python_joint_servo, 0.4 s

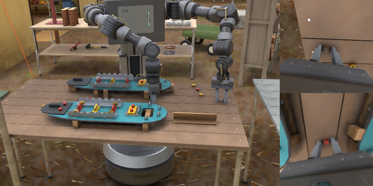R joints 91 -12 -122 66 -60 13 -100, 537 33 15, 0 0 -100, -100 -3 0, 32. L joints 94 38 -126 78 -57 10 -75, 573 396 14, 0 0 -100, -44 -90 0, 32. Torso joints 730. Base. Camera 2002 -195 734, -91 10 -41, 12 99 -3
right.servo_j([1.584, -0.212, -2.133, 1.156, -1.053, 0.229, -1.744])
right.gripper.move(0.032)
left.servo_j([1.637, 0.669, -2.207, 1.357, -0.993, 0.168, -1.302])
left.gripper.move(0.032)
torso.move(0.730)
base.move(0.000, 0.000, 0.000)

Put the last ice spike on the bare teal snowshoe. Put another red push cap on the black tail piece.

right.servo_j([1.584, -0.213, -2.134, 1.153, -1.052, 0.230, -1.745])
right.gripper.move(0.000)
left.servo_j([1.636, 0.669, -2.207, 1.356, -0.993, 0.168, -1.303])
left.gripper.move(0.002)
